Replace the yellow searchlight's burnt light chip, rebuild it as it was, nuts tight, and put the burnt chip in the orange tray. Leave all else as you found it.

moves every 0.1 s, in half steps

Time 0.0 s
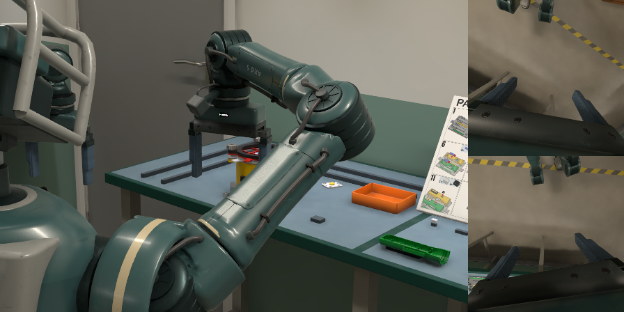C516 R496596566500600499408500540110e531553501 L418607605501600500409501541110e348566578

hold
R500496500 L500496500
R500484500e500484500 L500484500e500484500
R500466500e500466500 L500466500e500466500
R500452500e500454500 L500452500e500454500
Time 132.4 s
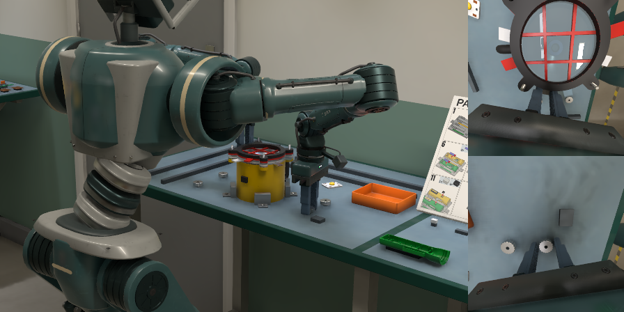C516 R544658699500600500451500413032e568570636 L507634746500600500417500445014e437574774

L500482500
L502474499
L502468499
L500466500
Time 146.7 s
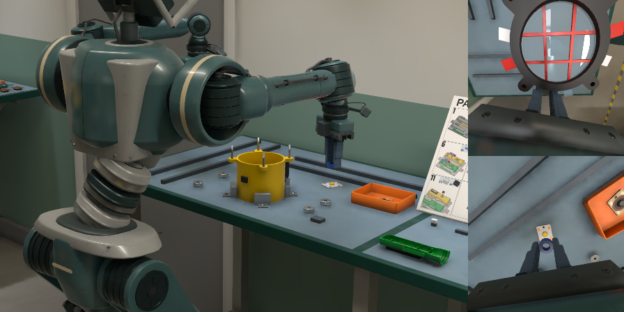C516 R564645750500600500546500411026e553574677 L475611794500600500416500445014e402566781

R501522502500504500500
R503544503499506498500
R503554503499504498500
R503544503502502499500
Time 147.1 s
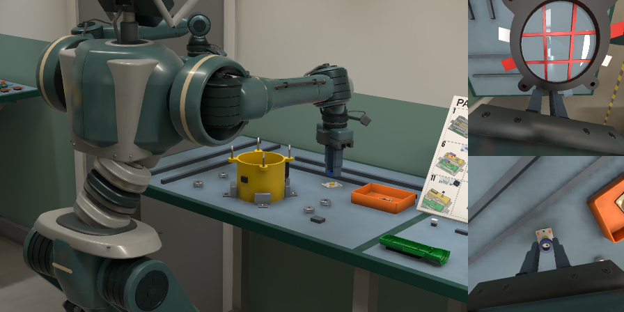C516 R564652751500600499544499410026e551578679 L475611794500600500416500445014e402566781

R500526500
hold
R500500500
hold
hold
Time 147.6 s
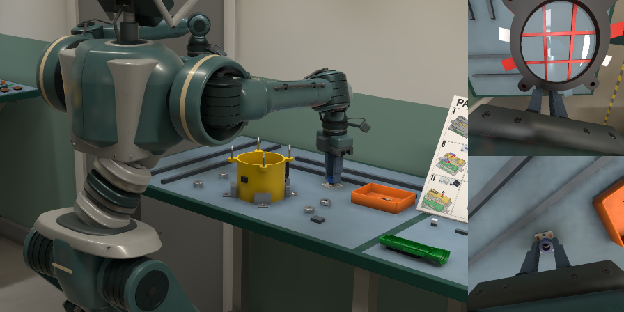C516 R564655751500600500543500410026e551580679 L475611794500600500416500445014e402566781

R500504500
R500508500
R500510500
R500510500
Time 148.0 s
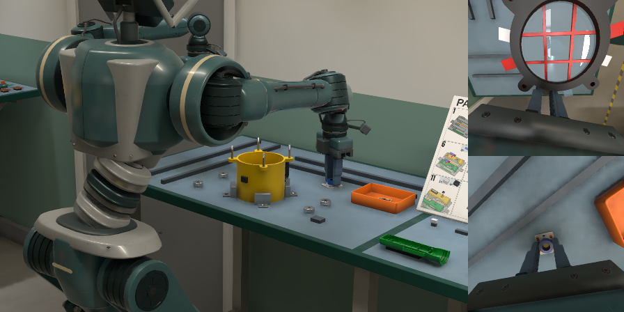C516 R564657751500600500543500410026e551581679 L475611794500600500416500445014e402566781

R500512500
R500512500
R500500500
hold
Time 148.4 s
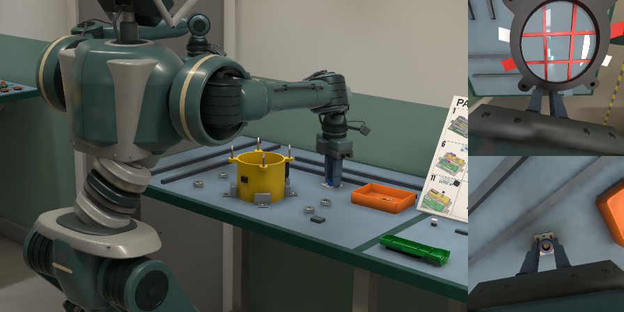C516 R564657751500600500543500410026e551581680 L475611794500600500416500445014e402566781

hold
hold
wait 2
R500500500500500500518
hold
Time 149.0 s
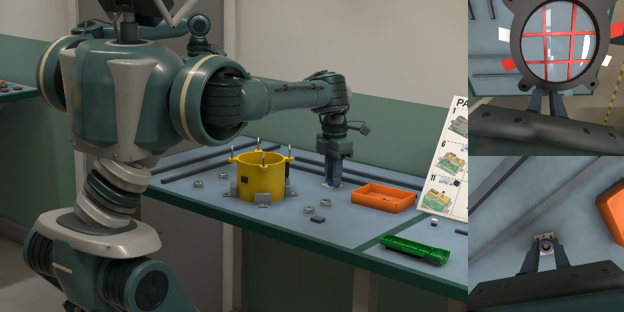C516 R564657751500600500543500410027e551581680 L475611794500600500416500445014e402566781

hold
hold
hold
hold
R500502500
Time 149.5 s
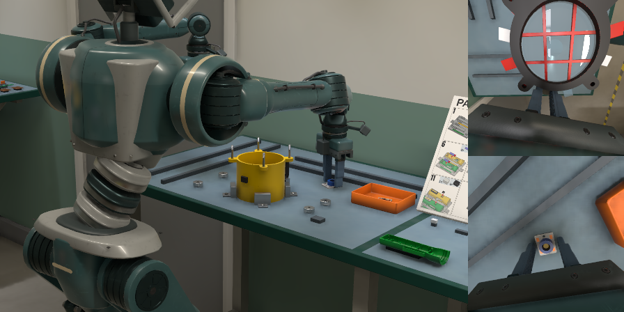C516 R564657751500600500543500410044e551581680 L475611794500600500416500445014e402566781

R500506500
R500510500
hold
R500502500500502500488
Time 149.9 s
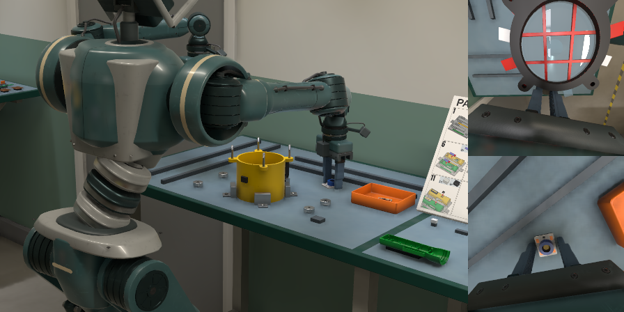C516 R564659751500600500543500410044e550582680 L475611794500600500416500445014e402566781

hold
R500500500500500500500
hold
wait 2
R502496499
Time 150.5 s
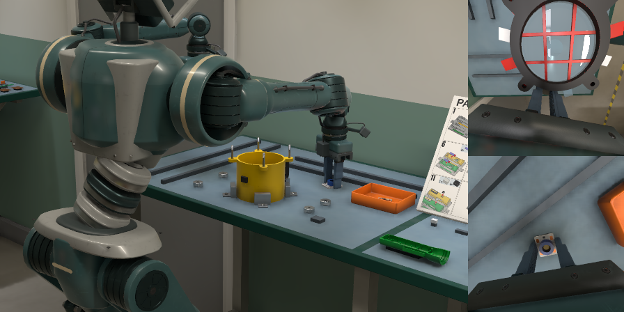C516 R564659751500600500543500410035e550582680 L475611794500600500416500445014e402566781

R502488499
R500472500
R498456501
R498436501500490500500
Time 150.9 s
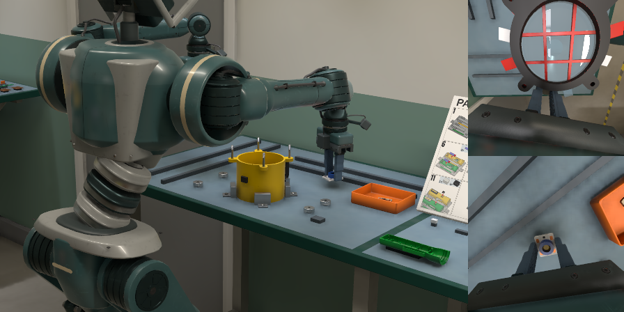C516 R564653751500600500543500410035e551579679 L475611794500600500416500445014e402566781

R500414500500464500500
R497398500498438501500
R491394495498422501500
R477404491498416501500
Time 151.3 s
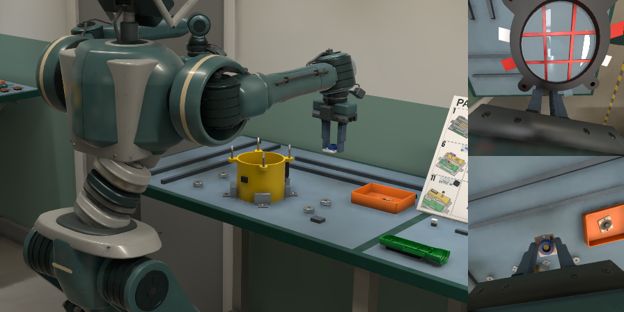C516 R563631751500600500579500438035e553569677 L475611794500600500416500445014e402566781

R456424482500414500500
R434450474500414500500
R414474465498416501500
R398488460498414501500
